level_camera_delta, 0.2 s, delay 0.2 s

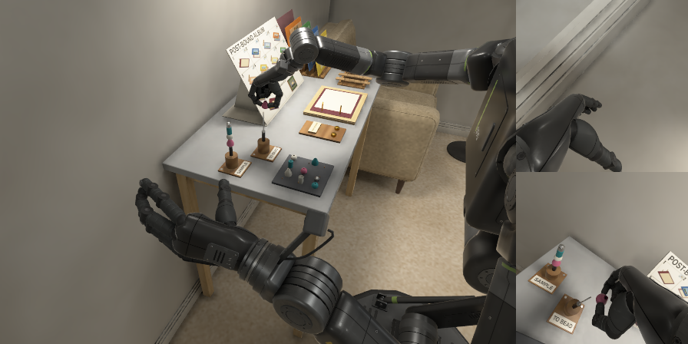R 13 505 920, -1 100 -4, -90 1 43, 8, tips 18 31 107, 18 62 108, 6 45 64, -10 42 57, -22 42 51. L -109 326 360, -41 -5 91, 86 32 40, 96, tips 15 12 123, 21 -106 124, 4 -106 125, -13 -107 122, -28 -104 102. Base. Camera 662, -1 64 77, 100 2 0

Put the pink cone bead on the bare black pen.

R495502481495500497492t500503498i500495498m500500500r500500500l500500501 L500500500 B500500500
